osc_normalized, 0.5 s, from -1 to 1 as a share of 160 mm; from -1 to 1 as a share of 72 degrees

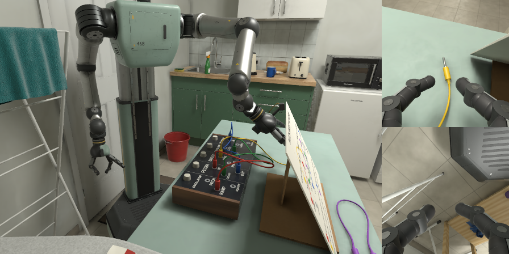R 88 -277 628, 13 -5 -99, 1 100 -5, 25, tips 0 -22 145, 23 102 129, 0 20 147, -23 102 129. L 697 311 903, 49 59 -64, 76 -65 -2, 26, tips 0 23 145, 23 -102 129, 0 -21 147, -23 -103 129. Base. Camera 1197 -445 1281, -79 50 -36, 53 85 1

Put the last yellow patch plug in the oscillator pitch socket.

[0.000, 0.001, 0.000, 0.000, 0.000, 0.000, 0.60, 0.000, 0.000, 0.000, 0.000, 0.000, 0.000, 0.000, 0.000, 0.000, 0.000, 0.000, 0.000, 0.161, 0.125, -0.394, -0.003, 0.017, 0.114, 0.59, 0.000, 0.000, 0.000, 0.000, 0.000, 0.000, 0.000, 0.000, 0.000, 0.000, 0.000, 0.000, 0.000, 0.000, 0.000]
